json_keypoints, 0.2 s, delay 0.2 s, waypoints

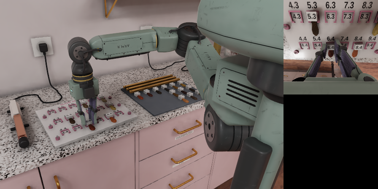R 662 174 37, 0 0 -100, -1 -100 0, 21. Base. Camera 0 416 476, 73 -52 -45, -58 -82 1
{"arm": {"points": [662.0, 174.9, 157.2, 661.7, 195.1, 37.1, 661.5, 153.7, 37.3]}, "base": [0.0, 0.0, 0.000]}

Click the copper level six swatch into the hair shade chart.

{"arm": {"points": [662.3, 174.7, 160.2, 661.7, 200.2, 40.1, 661.5, 148.5, 40.3]}, "base": [-0.5, -0.3, 0.000]}
